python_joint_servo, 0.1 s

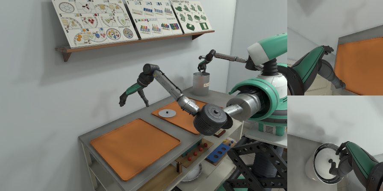R joints 107 48 -88 62 -111 70 -141, 688 -400 222, 2 0 -100, 92 -39 2, 17, tips 18 25 107, 17 69 108, 6 44 68, -10 42 60, -21 39 55. L joints 75 88 -39 90 69 -87 29, 470 575 293, 1 0 -100, -85 -53 -1, 96, tips 15 21 118, 21 -114 119, 4 -115 120, -12 -115 117, -28 -112 97. Torso joints 240. Base. Camera -193 1035 664, 73 -57 -37, -64 -76 -7
right.servo_j([1.861, 0.844, -1.536, 1.075, -1.944, 1.215, -2.466])
right.gripper.move(0.017)
right.move_thumb(0.018, 0.025, 0.107)
right.move_index(0.017, 0.069, 0.108)
right.move_middle(0.006, 0.044, 0.068)
right.move_ring(-0.010, 0.042, 0.060)
right.move_little(-0.021, 0.039, 0.055)
left.servo_j([1.311, 1.530, -0.673, 1.574, 1.211, -1.517, 0.508])
left.gripper.move(0.096)
left.move_thumb(0.015, 0.021, 0.118)
left.move_index(0.021, -0.114, 0.119)
left.move_middle(0.004, -0.115, 0.120)
left.move_ring(-0.012, -0.115, 0.117)
left.move_little(-0.028, -0.112, 0.097)
torso.move(0.240)
base.move(0.000, 0.000, 0.000)

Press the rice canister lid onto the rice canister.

right.servo_j([1.915, 0.827, -1.576, 1.144, -1.915, 1.237, -2.447])
right.gripper.move(0.015)
right.move_thumb(0.017, 0.026, 0.106)
right.move_index(0.017, 0.068, 0.108)
right.move_middle(0.006, 0.044, 0.072)
right.move_ring(-0.011, 0.042, 0.063)
right.move_little(-0.021, 0.039, 0.058)
left.servo_j([1.315, 1.526, -0.670, 1.571, 1.209, -1.523, 0.506])
left.move_little(-0.028, -0.113, 0.096)
torso.move(0.239)
